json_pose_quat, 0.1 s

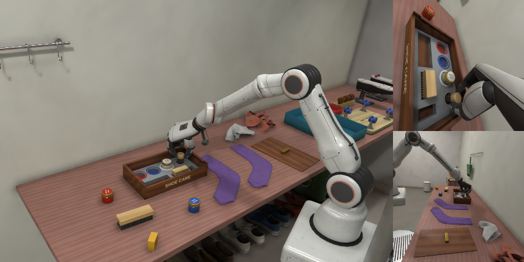R 766 -134 64, 13 -32 -94, 92 39 -1, 14, tips 21 41 176, 22 90 178, 9 64 89, -14 60 80, -31 59 72. Camera 63 1028 871, 43 -79 -45, -86 -51 7
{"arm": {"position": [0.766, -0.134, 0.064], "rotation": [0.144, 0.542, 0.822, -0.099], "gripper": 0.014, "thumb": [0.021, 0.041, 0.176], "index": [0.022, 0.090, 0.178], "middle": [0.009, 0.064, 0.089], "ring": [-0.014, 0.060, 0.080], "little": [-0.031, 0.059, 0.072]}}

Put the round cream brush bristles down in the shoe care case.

{"arm": {"position": [0.767, -0.133, 0.052], "gripper": 0.000, "thumb": [0.023, 0.056, 0.173], "index": [0.024, 0.076, 0.174], "ring": [-0.015, 0.061, 0.079]}}
